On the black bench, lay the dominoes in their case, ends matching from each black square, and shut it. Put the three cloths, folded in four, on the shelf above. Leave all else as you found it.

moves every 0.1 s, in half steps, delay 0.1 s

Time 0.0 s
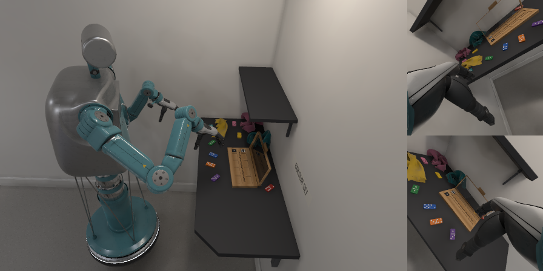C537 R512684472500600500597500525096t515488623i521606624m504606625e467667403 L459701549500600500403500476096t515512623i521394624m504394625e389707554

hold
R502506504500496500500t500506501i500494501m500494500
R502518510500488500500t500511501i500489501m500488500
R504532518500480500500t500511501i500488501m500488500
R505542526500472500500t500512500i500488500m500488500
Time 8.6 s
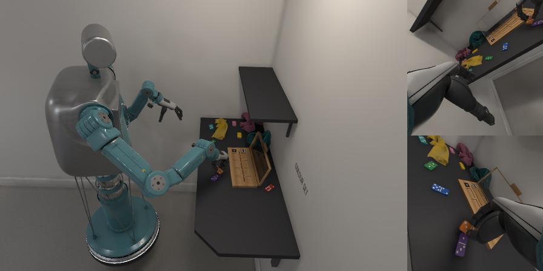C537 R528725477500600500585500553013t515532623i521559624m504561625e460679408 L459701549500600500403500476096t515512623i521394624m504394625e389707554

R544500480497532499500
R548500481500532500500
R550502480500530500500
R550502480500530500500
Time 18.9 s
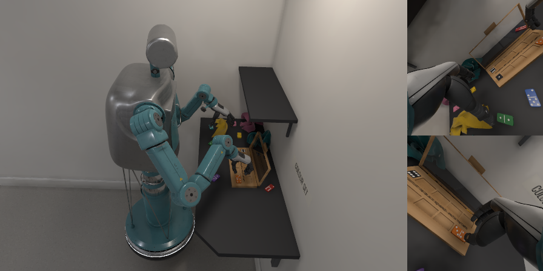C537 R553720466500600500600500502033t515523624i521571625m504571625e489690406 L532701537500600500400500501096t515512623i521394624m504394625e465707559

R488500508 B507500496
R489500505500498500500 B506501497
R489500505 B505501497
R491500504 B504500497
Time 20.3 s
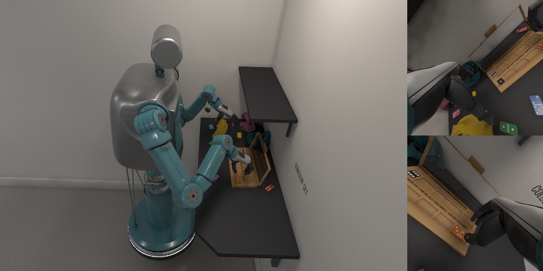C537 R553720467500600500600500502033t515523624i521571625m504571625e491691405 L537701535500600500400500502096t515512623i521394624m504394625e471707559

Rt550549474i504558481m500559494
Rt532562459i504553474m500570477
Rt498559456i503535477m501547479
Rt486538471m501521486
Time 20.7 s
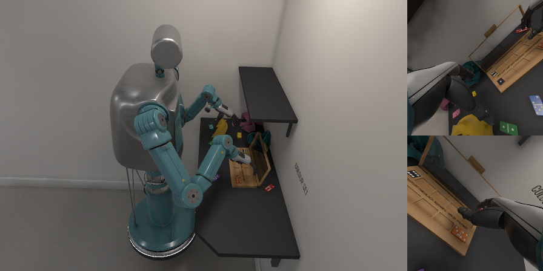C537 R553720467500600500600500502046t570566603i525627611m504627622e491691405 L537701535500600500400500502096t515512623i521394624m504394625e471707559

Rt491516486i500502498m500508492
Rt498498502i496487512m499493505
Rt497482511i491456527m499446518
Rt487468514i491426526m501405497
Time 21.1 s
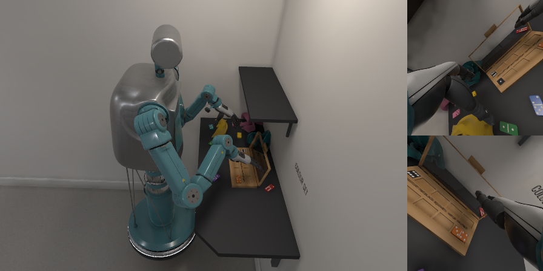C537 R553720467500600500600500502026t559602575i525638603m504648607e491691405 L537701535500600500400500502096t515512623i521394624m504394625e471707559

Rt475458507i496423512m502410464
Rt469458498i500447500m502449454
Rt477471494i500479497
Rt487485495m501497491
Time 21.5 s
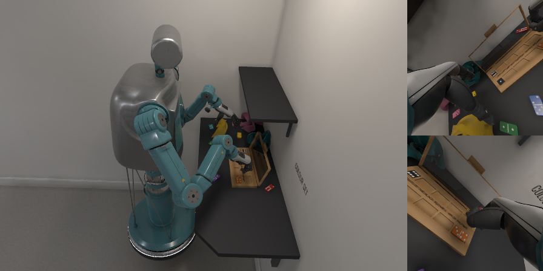C537 R553720467500600500600500502000t536561587i517556627m505546588e491691405 L537701535500600500400500502096t515512623i521394624m504394625e471707559

Rt493495496i500498499m500499494
R501500497500498500500t497498497i500497499m500500495
R503500488501492497500t498498498i500496499
R509502476504486494500i500497499
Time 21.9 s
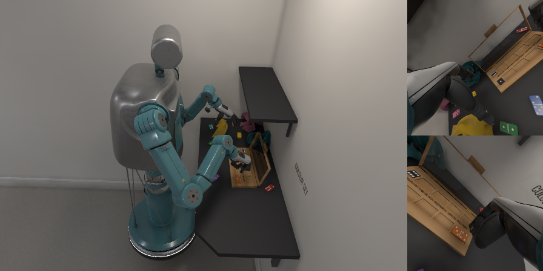C537 R553720466500600500600500502000t522545581i517550625m506543576e491691405 L537701535500600500400500502096t515512623i521394624m504394625e471707559

R514502463506478493500i500498500
R517502455507474490500
R517502451508472488500
R517502451508470488500
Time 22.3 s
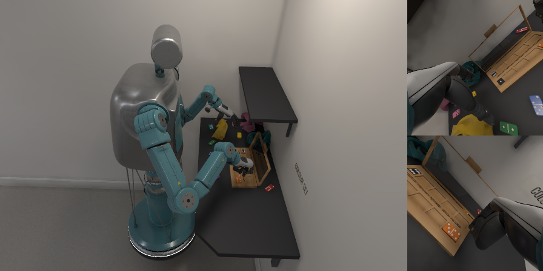C537 R556720459505600504598494517000t521544580i517548624m506544575e486686395 L537701535500600500400500502096t515512623i521394624m504394625e471707559

R519500450508470490500
R521500453508472490500
R523502459508472490500
R526504466508470490500
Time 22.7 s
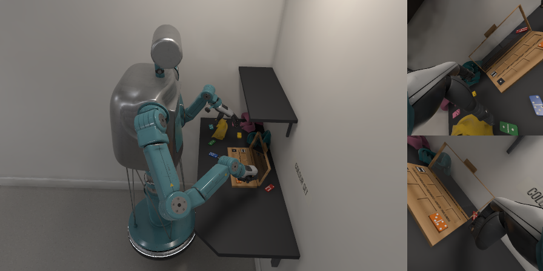C537 R560720449512599512592485537000t521544580i517546624m506544575e481677382 L537701535500600500400500502096t515512623i521394624m504394625e471707559

R533504476511470491500
R539506485512472492500
R544508491512472492500
R548508494512472492500
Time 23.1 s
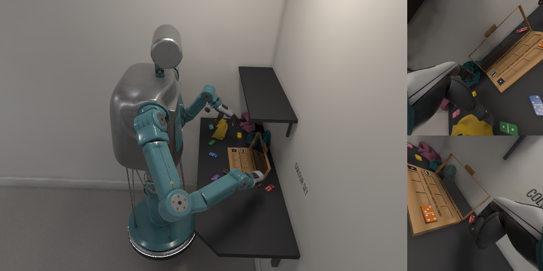C537 R567721444515597522580476554000t521544580i517546624m506544575e483670378 L537701535500600500400500502096t515512623i521394624m504394625e471707559

R549508496513472494500
R548508498513470494500
R548506498512470492500
R545506497512472492500
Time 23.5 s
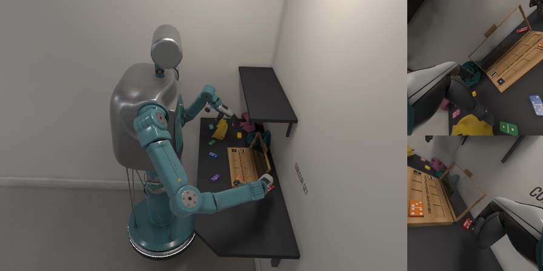C537 R577723443513593533566467567000t521544580i517546624m506544575e492672384 L537701535500600500400500502096t515512623i521394624m504394625e471707559

R534506498510478493500
R524504500506486495500
hold
R502500499500498500500
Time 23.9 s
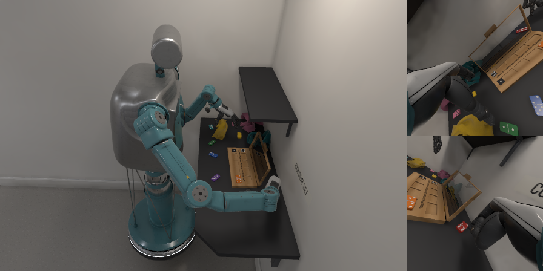C537 R585724443511590543553458574000t521544580i517546624m506544575e501676395 L537701535500600500400500502096t515512623i521394624m504394625e471707559

R499502498
hold
hold
R501500502
R502502505
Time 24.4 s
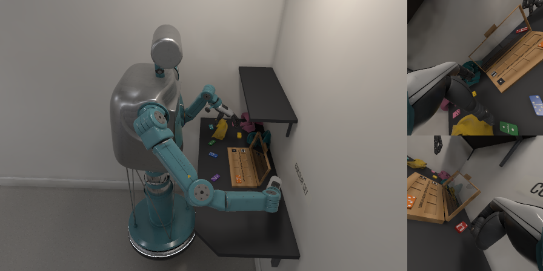C537 R585724443511590543552458574000t521544580i517546624m506544575e502675396 L537701535500600500400500502096t515512623i521394624m504394625e471707559

R504504509
R504504509
R504504509
R504504509
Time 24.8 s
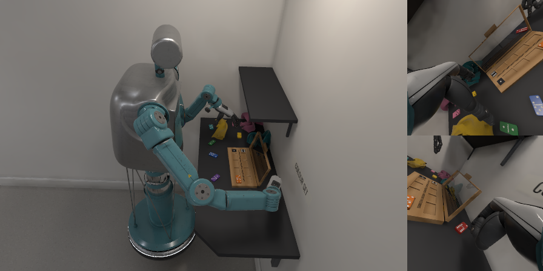C537 R586725445511590543552458574000t521544580i517546624m506544575e502676397 L537701535500600500400500502096t515512623i521394624m504394625e471707559

R507504510
R507504510499500498500
R504504509
R504504509
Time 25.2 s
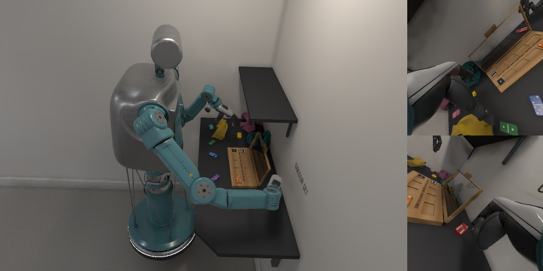C537 R587725447511590542552458574000t521544580i517546624m506544575e504676399 L537701535500600500400500502096t515512623i521394624m504394625e471707559

R504504509
R504504509
R504504509
R505504511
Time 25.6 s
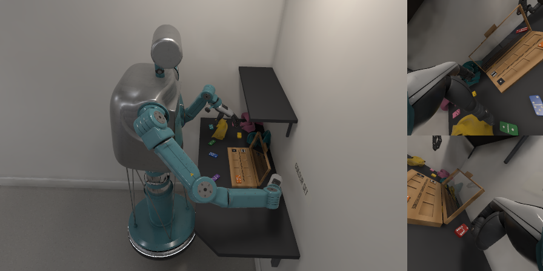C537 R588726449511590542552458574000t521544580i517546624m506544575e505677400 L537701535500600500400500502096t515512623i521394624m504394625e471707559

R505504511
R504506509
R506504508e509496505
R506504508e509494505
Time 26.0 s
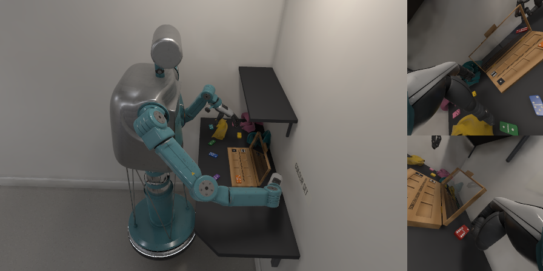C537 R589727451511590542552458574000t521544580i517546624m506544575e506677402 L537701535500600500400500502096t515512623i521394624m504394625e471707559

R504504509
R505504511
R505504511
R504504509
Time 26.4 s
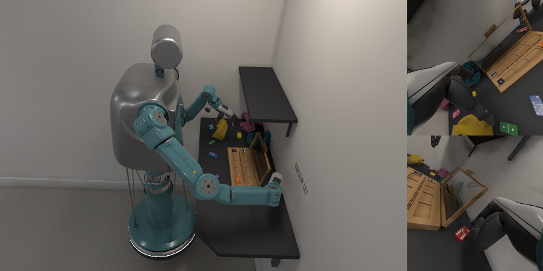C537 R590728453511590542552458574000t521544580i517546624m506544575e507676404 L537701535500600500400500502096t515512623i521394624m504394625e471707559

R504506509
R504504509
R504504509
R506504508
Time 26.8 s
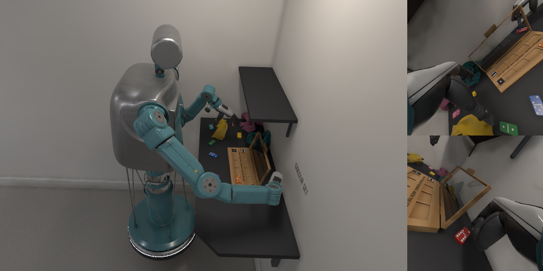C537 R591729455511590542552458575000t521544580i517546624m506544575e509677406 L537701535500600500400500502096t515512623i521394624m504394625e471707559

R506504508
R503506507
R502508504
R501510502
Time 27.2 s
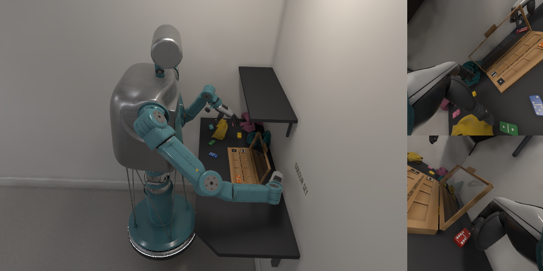C537 R592730457511590542552458575000t521544580i517546624m506544575e510677408 L537701535500600500400500502096t515512623i521394624m504394625e471707559

R500510500
R500512500
R500512500
R500512500
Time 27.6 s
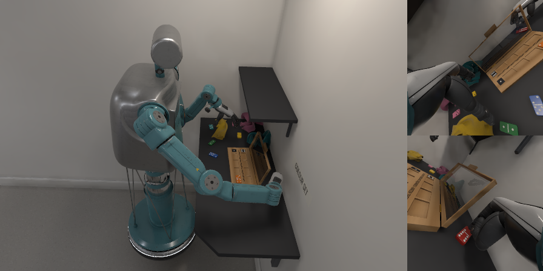C537 R592733457511590542552458574000t521544580i517546624m506544575e510677410 L537701535500600500400500502096t515512623i521394624m504394625e471707559

R500510500
hold
R500500500
Ri500502501
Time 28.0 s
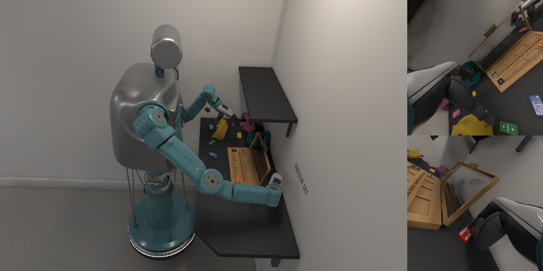C537 R592734457512590543552458574000t521544580i517547624m506544575e511677411 L537701535500600500400500502096t515512623i521394624m504394625e471707559

hold
hold
hold
hold
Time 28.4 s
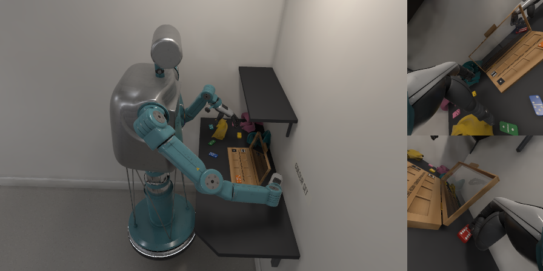C537 R592734457511590542552458574000t521544580i517548625m506544575e511677411 L537701535500600500400500502096t515512623i521394624m504394625e471707559

R499500498i499501500
R497502493i499500500
R495504485i500499500
R492504477i500499500
R490504474
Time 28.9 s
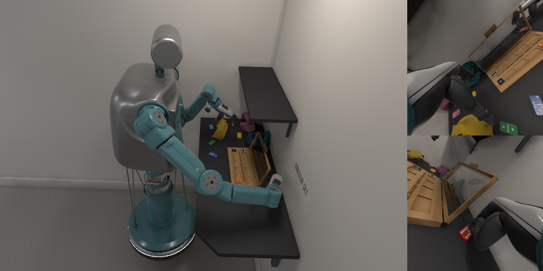C537 R591734455512590543552458574000t521544580i517550625m506544575e510678410 L537701535500600500400500502096t515512623i521394624m504394625e471707559

R490504472i500498499
R490504472
R488504473i500498499
R485504476i500501500
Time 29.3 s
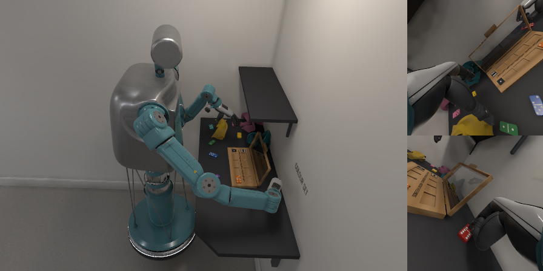C537 R589734449512590542552458574000t521544580i517547624m506544575e508678407 L537701535500600500400500502096t515512623i521394624m504394625e471707559

R481504478i500501500
R478506481
R477504482
R474504485i499502501
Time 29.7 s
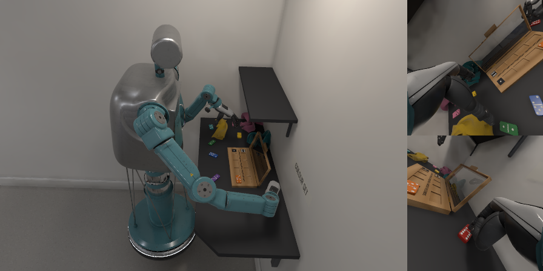C537 R586734445512590542552458574000t521544580i518546624m506544575e504679402 L537701535500600500400500502096t515512623i521394624m504394625e471707559

R472504486
R471506489
R472504491
R470504492
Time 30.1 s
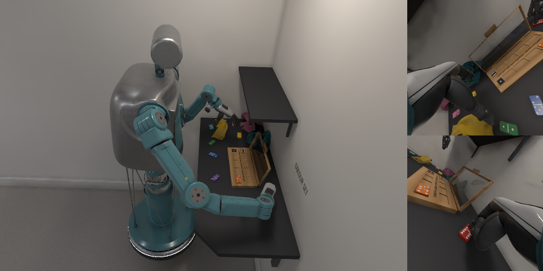C537 R580734442512590542552458574000t521544580i517549625m506544575e498680397 L537701535500600500400500502096t515512623i521394624m504394625e471707559

R469504494
R470504496
R471504498
R470504500i500499499
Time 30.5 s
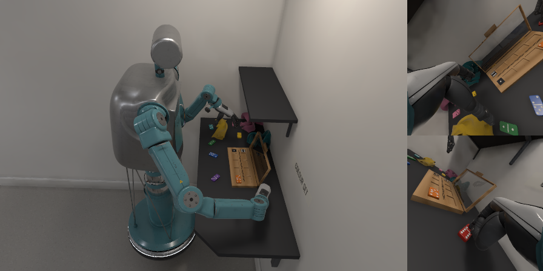C537 R574734441512590542552458574000t521544580i517549625m506544575e492680392 L537701535500600500400500502096t515512623i521394624m504394625e471707559

R469504503
R469504503
R469504503
R470504502i500501500
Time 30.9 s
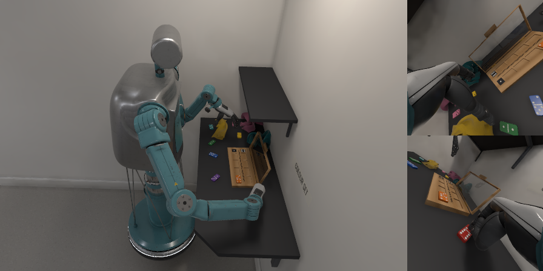C537 R568734441512590542552458574000t521544580i518546624m506544575e487680388 L537701535500600500400500502096t515512623i521394624m504394625e471707559

R475504503
R483504501
R492504501
hold
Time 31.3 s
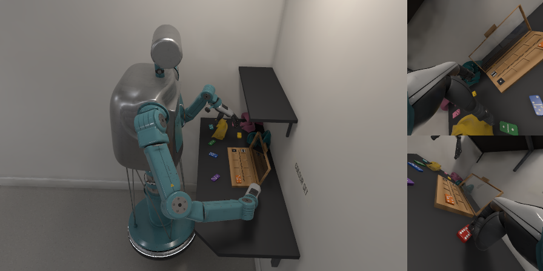C537 R563734441512590542552458574000t521544580i518546624m506544575e482680386 L537701535500600500400500502096t515512623i521394624m504394625e471707559

hold
hold
R500492500
R498484501499496503500i499502500
R497480503492488501500
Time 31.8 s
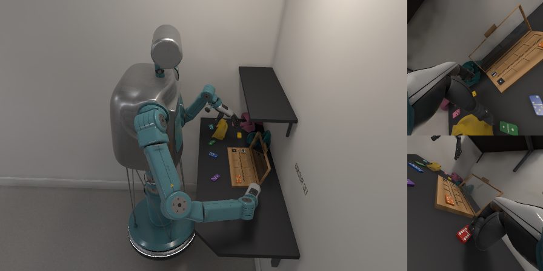C537 R563733441511590542552459575000t521543580i518545623m506544575e482680385 L537701535500600500400500502096t515512623i521394624m504394625e471707559

R496482502483482501500i500501500
R496484500478478501500
R496486500478478499500i499503501
R496488500478478499500
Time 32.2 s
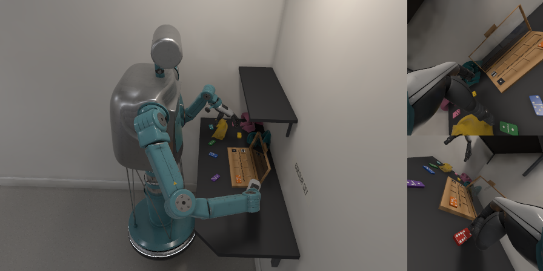C537 R562729441506595532541469586000t521543580i518545623m506544575e486676384 L537701535500600500400500502096t515512623i521394624m504394625e471707559

R496488500478480501500i499504501
R496486500478480501500i500502501
R496488500478480501500
R496490500482482499500
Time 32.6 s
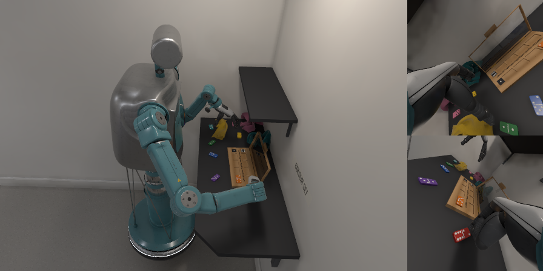C537 R561727440502599516527484595000t521544580i518546624m506544575e491672383 L537701535500600500400500502096t515512623i521394624m504394625e471707559

R496494502487488499500
R498496501494494501500
hold
hold
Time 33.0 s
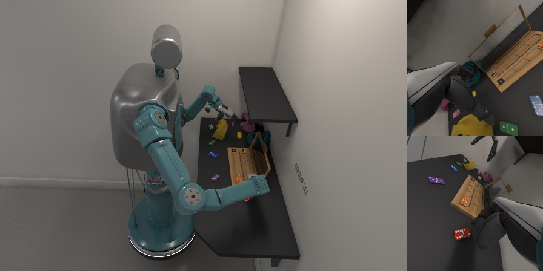C537 R560726440501600508520491598000t521544580i518548624m506544575e494669384 L537701535500600500400500502096t515512623i521394624m504394625e471707559

hold
Rt500501502i499503501
Rt499499518i498517504
Rt497481538i497538504
Rt495458541i498547500
Rt495447525i500542495
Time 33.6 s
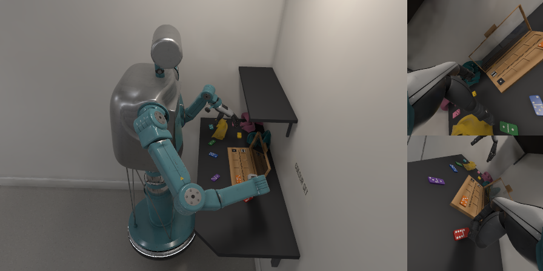C537 R560726440501600509520491598006t519537608i515572629m506544575e494669384 L537701535500600500400500502096t515512623i521394624m504394625e471707559

Rt497462508
Rt499481499
Rt500492498i500506498
hold
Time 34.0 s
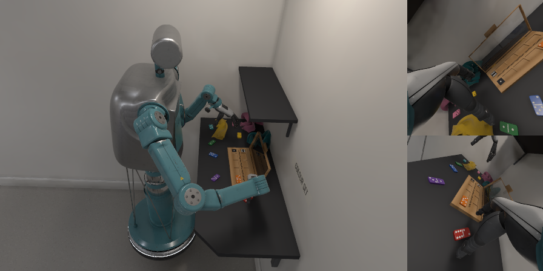C537 R560726440501600509520491598066t515491624i515601625m506544575e494670384 L537701535500600500400500502096t515512623i521394624m504394625e471707559

hold
R500500500500492500500t500506501i500496501
R500502500499486498500t500511501i500490501
R501504502497478499500t500512501i500488500
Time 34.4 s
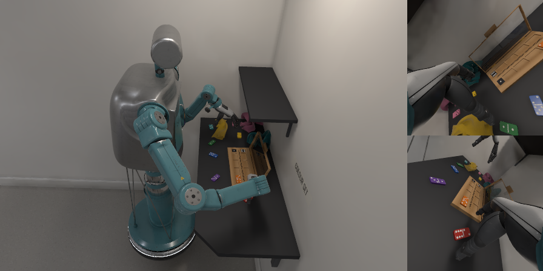C537 R560726440501600509516491598065t515491624i515600626m506544575e494670384 L537701535500600500400500502096t515512623i521394624m504394625e471707559

R500504500496472500500t500510499
R500504500497468499500t500510493i500492491
R500504500497468499500t500512486i500489484
R501504502496468500500t500511484i500489484
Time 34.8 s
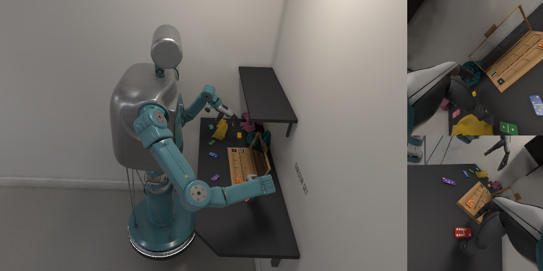C537 R560727440500600507495493600043t516506621i515585621m506544575e499670388 L537701535500600500400500502096t515512623i521394624m504394625e471707559

R501504502496468500500t501510488i501491490
R501504502497470499500t500502496i500501500
R500504500497470499500t500503499i500500501m500500498
R500504500495468498500t500502499i500498499m500500499
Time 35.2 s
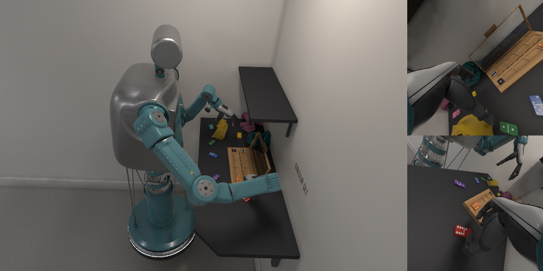C537 R560728440499600505472495596029t516516608i516577610m506544574e505670393 L537701535500600500400500502096t515512623i521394624m504394625e471707559

R500504500495468498500t500503498i500498497m500500501
R500504500496470500500t500503499i500498498m500500501
R500504500496470500500t500500499i500498499
R501502502497476499500t500502499i501496499m500500499
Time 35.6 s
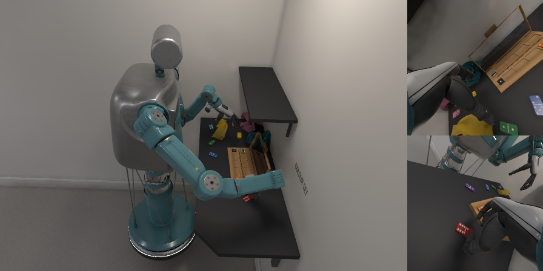C537 R560728440500600501451499587025t516519606i516575608m506544574e510668399 L537701535500600500400500502096t515512623i521394624m504394625e471707559

R501502502499482498500t500501500i500498500m501500500
Ri500499500m500500499
Rt500503500i500497500m500500498
R500500500498500501500t501500500i500501500m499500500
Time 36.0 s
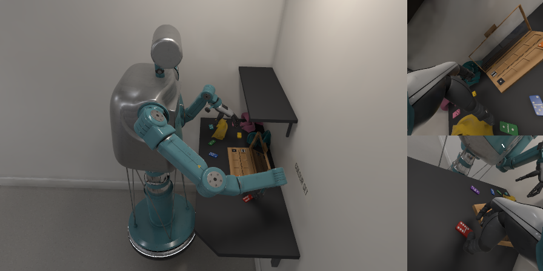C537 R560729440501600501441500581022t516521606i517572607m506544574e512668402 L537701535500600500400500502096t515512623i521394624m504394625e471707559

Rm500500501
Rt500499500
hold
hold
R500506500
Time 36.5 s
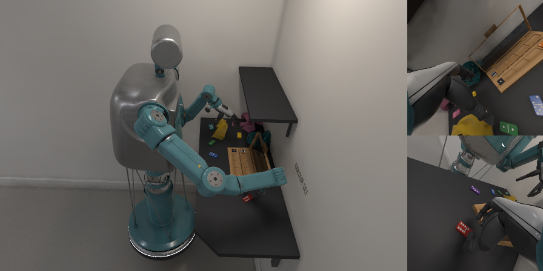C537 R560729440500600500441500581023t517521606i517573607m506544574e513668402 L537701535500600500400500502096t515512623i521394624m504394625e471707559

R500512500
R500518500e503500503
R500522500e502500505
R499524498
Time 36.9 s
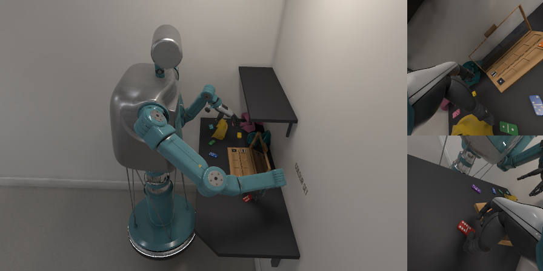C537 R560732440500600500441500581023t516521606i517573607m506544574e513668403 L537701535500600500400500502096t515512623i521394624m504394625e471707559

R500524500
R500520500
R500514500
R499508498
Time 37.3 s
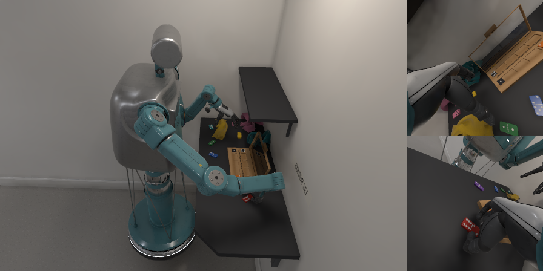C537 R560736440500600500441500581023t516521606i517573607m506544574e513669405 L537701535500600500400500502096t515512623i521394624m504394625e471707559

hold
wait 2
R500502500
hold
R501504502
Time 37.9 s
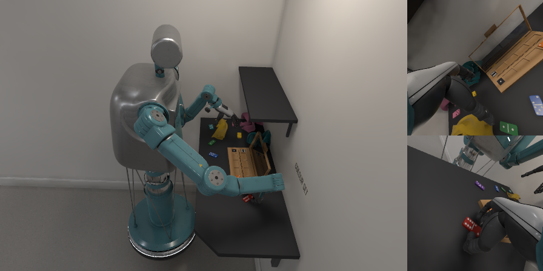C537 R560737440500600500441500581023t516521606i517573607m506544574e513670405 L537701535500600500400500502096t515512623i521394624m504394625e471707559

R501506502
R500506500
R500506500
R500506500
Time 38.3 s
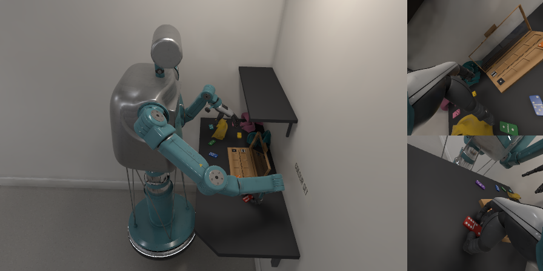C537 R560738440500600500441500581023t516521606i517573607m506544574e513670406 L537701535500600500400500502096t515512623i521394624m504394625e471707559

hold
R498504501
R500506500
R500506500
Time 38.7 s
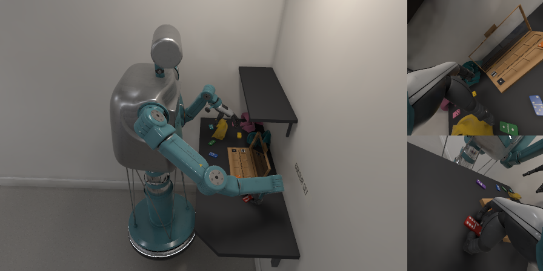C537 R560739440500600500441500581023t516521606i517573607m506544574e513670406 L537701535500600500400500502096t515512623i521394624m504394625e471706559

R500506500i500500501
R500500500
hold
hold
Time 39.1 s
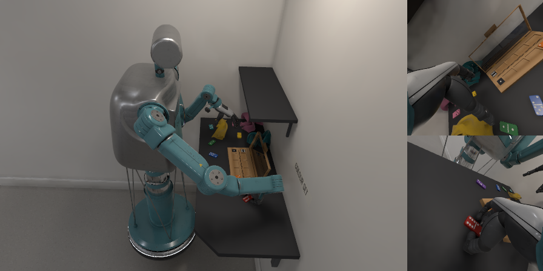C537 R560739440500600500441500581022t516521606i517573607m506544574e513670406 L537701535500600500400500502096t515512623i521394624m504394625e471706559

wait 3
Rt501505500i500495500
hold
hold
Rt500502500i500495500
hold
